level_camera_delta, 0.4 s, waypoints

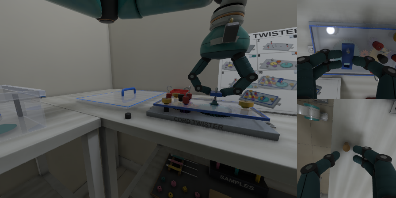R 311 52 82, 0 100 0, 27 0 96, 27, tips 0 -23 146, 12 21 147, -12 21 147. L 165 45 257, -1 100 -1, -88 0 48, 18, tips 0 19 129, 12 -16 130, -12 -16 130. Base. Head 28 12. Camera 105, 0 21 98, 100 0 0

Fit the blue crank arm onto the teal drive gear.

R494506499500500500501t500500500i500500500m500500500 L500503497502500497485t500496499i500504499m500505498 B500500500
